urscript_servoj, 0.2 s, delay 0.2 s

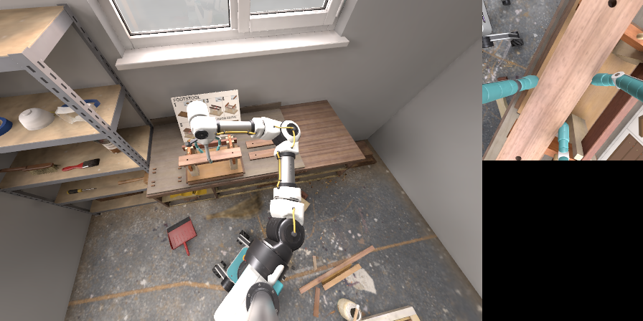R joints 117 59 -85 110 107 -105 94, 559 -299 218, 1 1 -100, 77 -64 0, 77, tips 0 -41 199, 40 24 200, -40 25 199. Torso joints 242. Base. Head -50 60. Camera 143 -60 948, 32 -38 -87, -77 -64 0
servoj([2.0442, 1.0254, -1.4919, 1.9263, 1.8588, -1.8380, 1.6369])
rq_move(142)
set_thumb([0.000, -0.041, 0.199])
set_index([0.040, 0.024, 0.200])
set_middle([-0.040, 0.025, 0.199])
set_torso([0.242])
set_base([0.000, 0.000, 0.0000])
set_head([-0.8722, 1.0466])

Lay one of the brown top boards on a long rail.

servoj([2.0191, 1.0379, -1.4987, 1.9497, 1.8383, -1.8134, 1.6398])
rq_move(164)
set_thumb([0.000, -0.027, 0.197])
set_index([0.036, 0.015, 0.199])
set_middle([-0.037, 0.017, 0.199])
